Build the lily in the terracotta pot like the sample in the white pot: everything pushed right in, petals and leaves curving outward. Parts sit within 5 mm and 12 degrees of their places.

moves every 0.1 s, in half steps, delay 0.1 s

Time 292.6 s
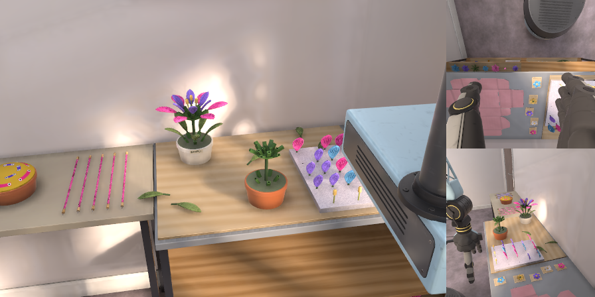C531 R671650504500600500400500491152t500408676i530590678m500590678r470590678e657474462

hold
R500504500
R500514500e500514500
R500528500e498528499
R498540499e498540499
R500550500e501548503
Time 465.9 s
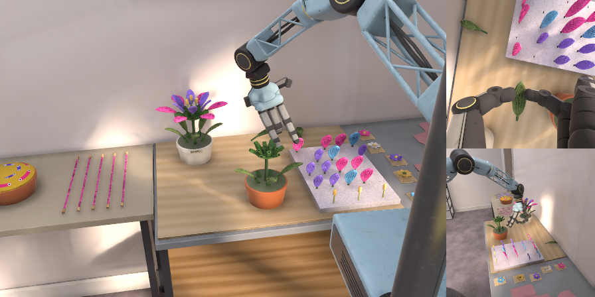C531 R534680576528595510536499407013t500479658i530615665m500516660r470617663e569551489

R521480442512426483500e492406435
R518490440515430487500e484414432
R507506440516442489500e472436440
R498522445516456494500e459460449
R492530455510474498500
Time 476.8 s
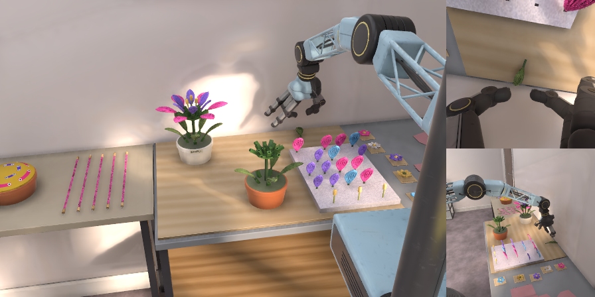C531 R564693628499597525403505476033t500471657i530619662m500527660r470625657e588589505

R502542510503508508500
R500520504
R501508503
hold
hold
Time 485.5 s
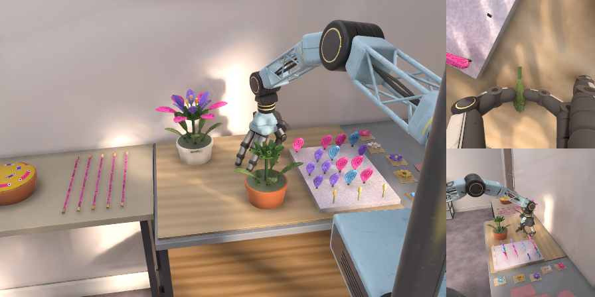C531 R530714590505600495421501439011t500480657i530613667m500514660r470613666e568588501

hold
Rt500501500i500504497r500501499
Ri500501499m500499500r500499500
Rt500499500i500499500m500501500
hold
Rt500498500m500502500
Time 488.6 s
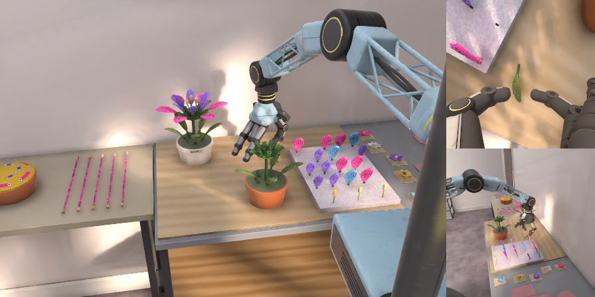C531 R530705590505600495420501440034t500470658i530624657m500528660r470625657e568581500

R498488510491540505500m500495500
R499494506488558508500t500503500m500495500
R502500505486570507500m500495500
R500498504485574504500t500503500m500495500
R501500503484576502500t500503500m500495500
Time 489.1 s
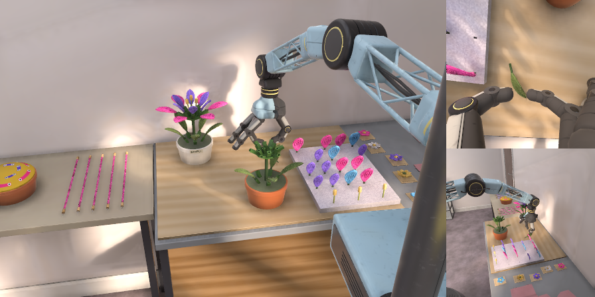C531 R529702592495599487402493482022t500475658i530624657m500520660r470625657e570587502

R499498502485576500500t500504500m500495500
R501498503486576496500t500504500m500495500
R498500504485574494500t500504500m500495500
R498500504486574492500t500504500m500495500
R499500502487576490500t500504500m500495500
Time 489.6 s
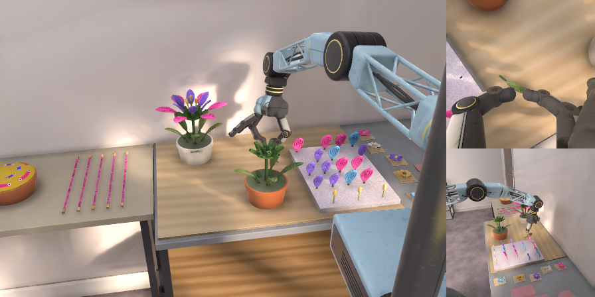C531 R529702592486597480413498549010t500480658i530624657m500513660r470625657e571595503

R499498502489576486500t500505500m500495500
R499498502489574484500t500505500m500495500
R499500502491574485500t500505500
R500498500492576483500t500505499
R500498500495576482500t500505499
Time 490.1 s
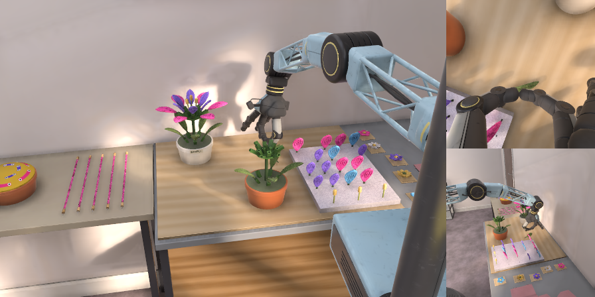C531 R528702593485597481465513593000t500485659i530624657m500507660r470625657e570595502

R497500501497574481500t500502499
R497500501502574481500i500497503m500497498r500497502
R498500499504574480500i500496504r500495505
R496498500506574481500i500495504r500494505
R498500499508572482500t500501499i500494505r500495505
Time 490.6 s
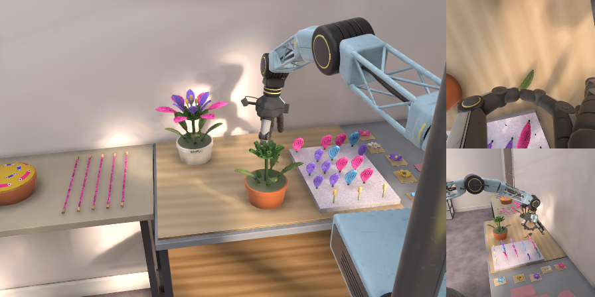C531 R528702593491599489534513593000t500487658i530622659m500507660r470622659e563587499

R500502500509564484500i500495504r500496503
R498502499510552487500r500497502
R498502499509536491500i500498502r500499501
R498502499507522494500r500499501
R500502500503510497500i500499501
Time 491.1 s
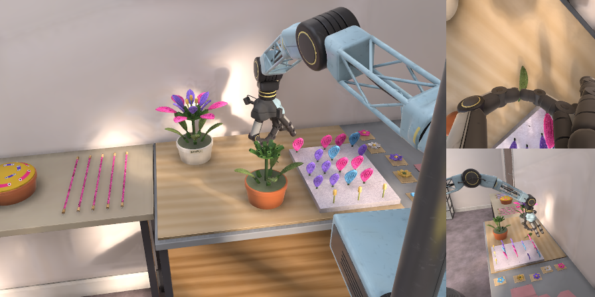C531 R528703593499600499574501567000t500487658i530617664m500507660r470617663e553581494

Ri500500499r500501499
Ri500501499r500501499
Ri500500499r500501499
Ri500499500r500499501
Ri500499501r500498501
hold
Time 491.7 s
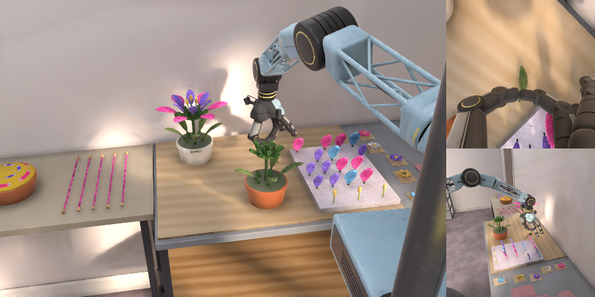C531 R528703593500600500576500565000t500487658i530616664m500507660r470617663e552581494

Rr500500499
Rr500501500
hold
Rr500499501
Rr500502499
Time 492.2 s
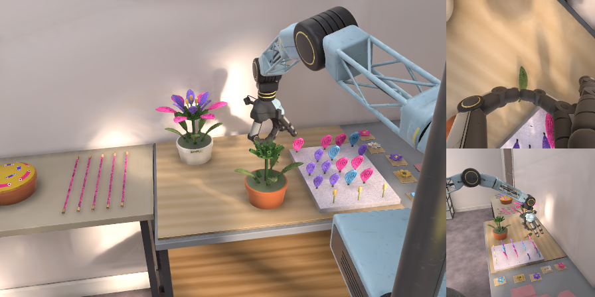C531 R527703593500600500576500565000t500487658i530616664m500507660r470617664e552581494

R505514502
R510528507500502500500
R512532508
R510526507
R505520502r500502498
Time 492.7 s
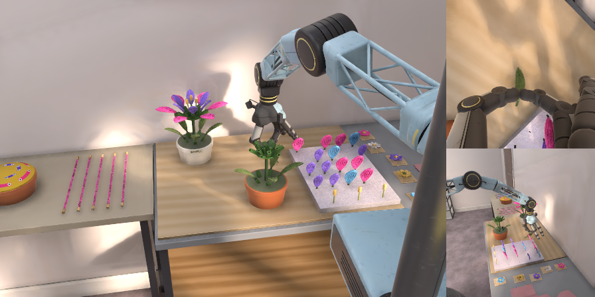C531 R529708595500600500576500565000t500487658i530616664m500507660r470617663e553585495

R501516503
R496510498
R495506496
R494504493
R492504492
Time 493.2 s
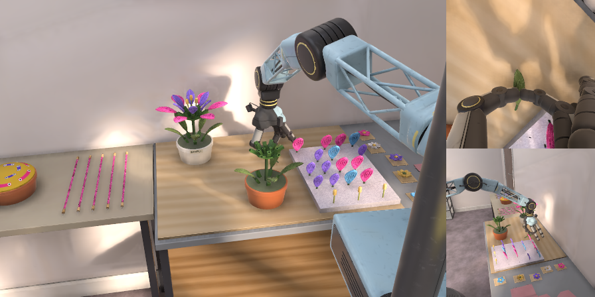C531 R529711595499600500576500565000t500487658i530616664m500507660r470615665e553587496

R494504493
R495504496
R499504497m500498499
hold
hold
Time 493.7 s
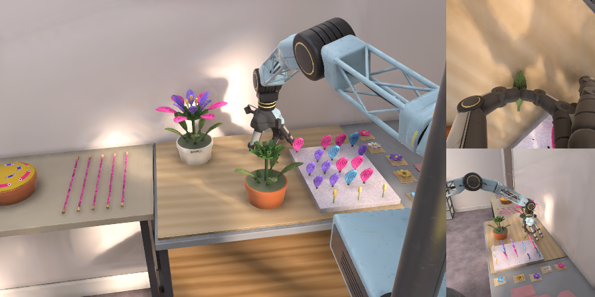C531 R528712593500600500576500565000t500487658i530616664m500507660r470615665e552587495

R500500500
hold
R500498500
R500496500
R500492500
R500488500
R500480500
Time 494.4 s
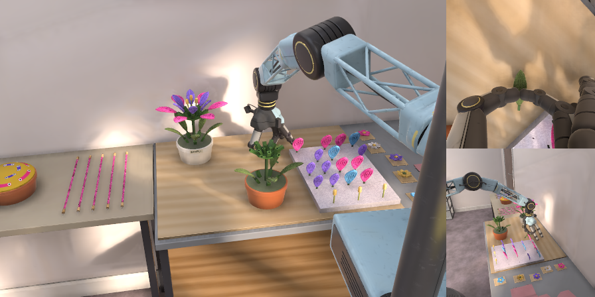C531 R528711593500600500576500565000t500487658i530616664m500507660r470615665e552587495

R500472500
R500466500
R500470500
R500480500
R500488500
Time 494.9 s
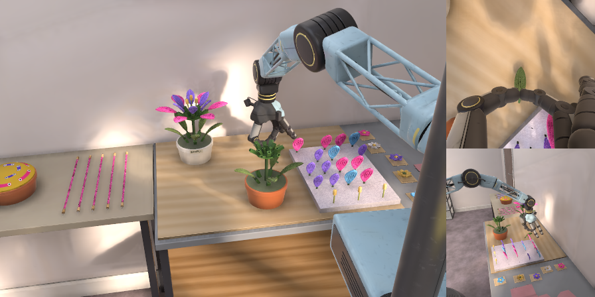C531 R528704593499600500576500565000t500487658i530616664m500507660r470615665e552582494

hold
hold
hold
R491498511499498493500r500505496
R481496518498498486500t500497500i500502498m500503500
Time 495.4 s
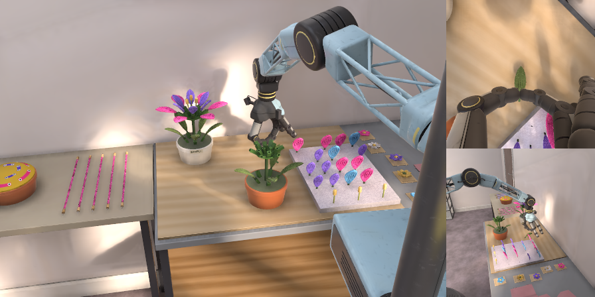C531 R528703593500600500576500565000t500487658i530616664m500507660r470615665e552581494

R477504516495500487500t500490502i500506495m500512501r500505496
R486510511497502492500t500486501i500509493m500518500r500505496
R498510505t500487501m500516500r500505496
Rr500505496
Rr500504496
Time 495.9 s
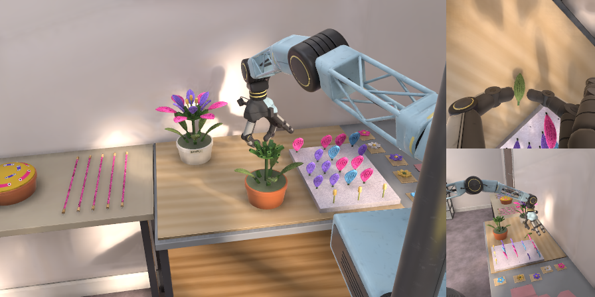C531 R524704597508600498576495565025t500474659i530624657m500523660r470621661e549594495

Rt500498499
hold
hold
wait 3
R500508500
R500516500
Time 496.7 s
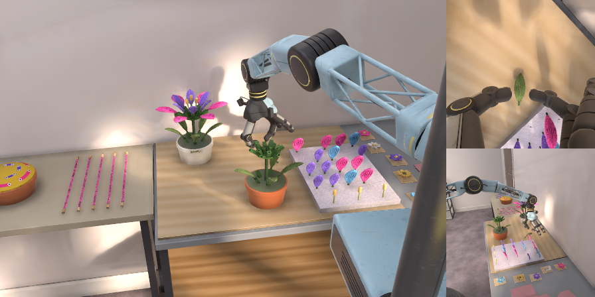C531 R524704597508600498576495565030t500472658i530625657m500526660r470624657e549593495

R500526500
R502532501
R503534499
R503532499
R501524498
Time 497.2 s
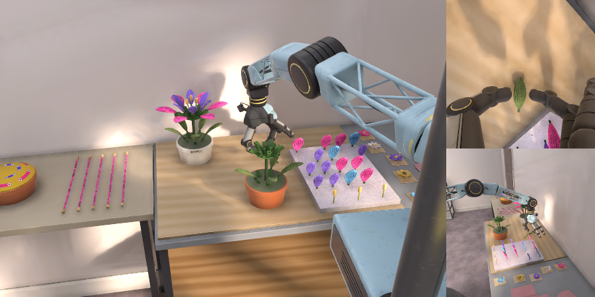C531 R524711597508600498576495565030t500472658i530625657m500526660r470624657e550599495

R500516500
R499506502
hold
hold
R501500498
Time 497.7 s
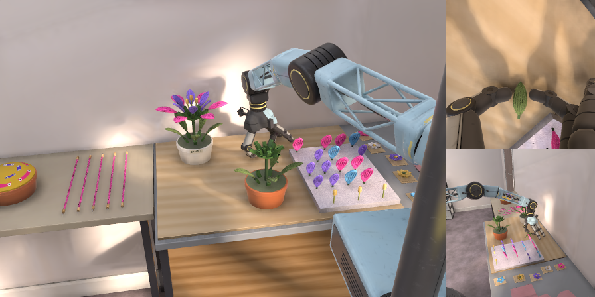C531 R524715597508600498576495565030t500472658i530625657m500526660r470624657e550602496

hold
Rt500503500m500498500
Rt500506500m500495500
hold
Rm500495500
Rt500503500m500495500
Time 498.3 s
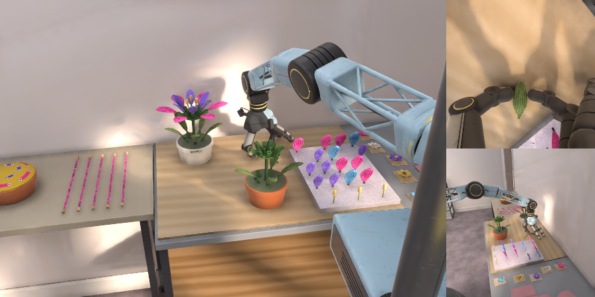C531 R524715597508600498576495565023t500476658i530625657m500522660r470624657e550602496

Rm500495500
Rt500499499m500498499r500499501
Ri500497502r500496504
Ri500496503r500494505
Rt500502499i500495504m500498499r500494505
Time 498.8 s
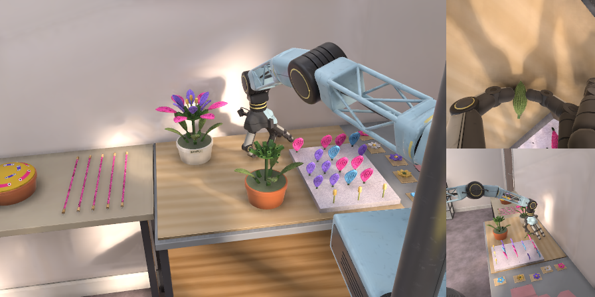C531 R524715597508600498576495565019t500476658i530624658m500519660r470624658e550602496

Ri500495504r500497502
Ri500495504r500497502
hold
hold
R500494500
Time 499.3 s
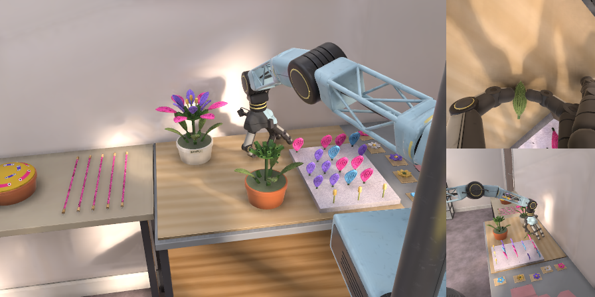C531 R524715597508600498576495565018t500477657i530617663m500519660r470617663e550602496

R500486500i500499501r500499501
R500472500m500498500
R500462500
R500454500t500501501i500509493m500500501r500509493
R500454500t500504501m500497501
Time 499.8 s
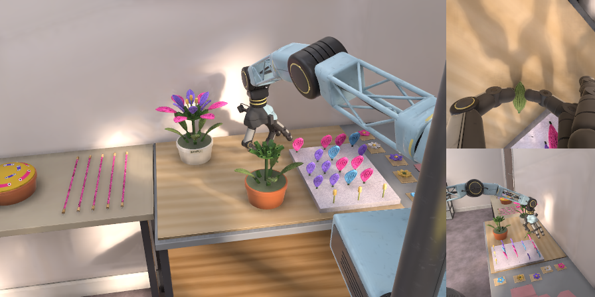C531 R524710597508600498576495565016t500478657i530616664m500517660r470616664e550597495

R500458500t500505500m500495500
R501472498t500505500
R500484500t500501499m500497498
Ri500498502r500498502
Ri500497503r500497503
